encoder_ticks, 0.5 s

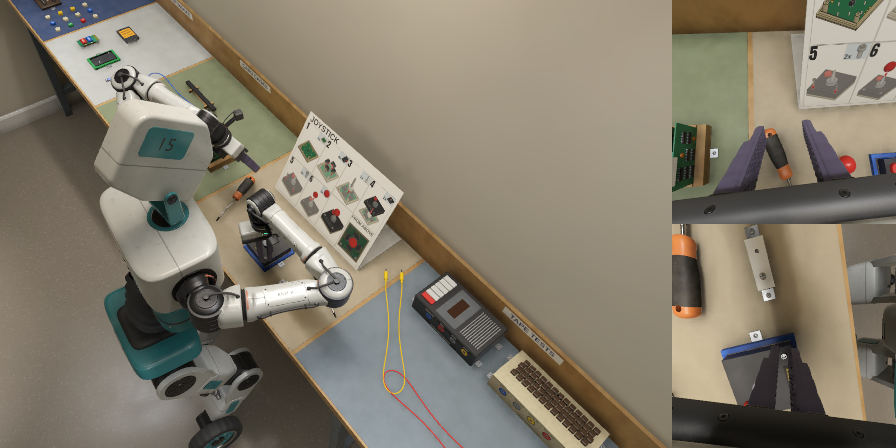R joints 88 24 -78 126 -85 99 -151, 297 -54 48, 0 1 -100, -96 29 0, 14. L joints 127 65 -105 138 -93 82 84, 405 232 132, 47 -1 -88, 16 -98 10, 50. Torso joints 288. Base. Camera -99 -915 1483, 36 48 -80, 83 -55 5
3045,2319,1155,3481,1076,3179,329,14,3492,2786,848,3621,995,2978,3003,50,288,0,0,2048

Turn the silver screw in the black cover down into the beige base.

3042,2317,1159,3480,1075,3185,179,0,3493,2786,849,3620,996,2978,3002,50,288,0,0,2048
